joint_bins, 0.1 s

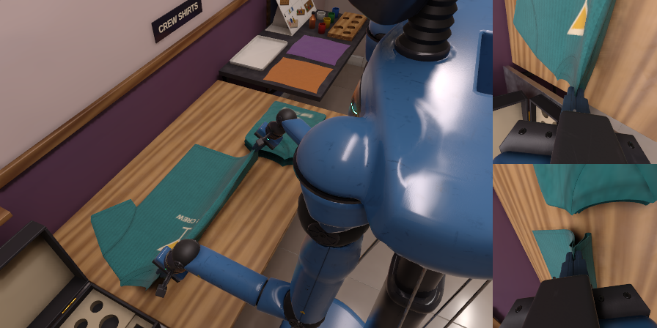R joints 32 2 94 17 -66 57, 516 -417 126, 55 -2 -83, -83 4 -55, 4. L joints -1 -3 99 1 -63 -92, 542 203 126, 55 -3 -83, -83 4 -55, 4. Torso joints 817. Base. Camera 30 598 1144, 33 -63 -70, -90 -44 -3

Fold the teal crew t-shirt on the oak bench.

130 125 126 131 133 123 16 128 124 127 128 134 128 0 128 128 128 128
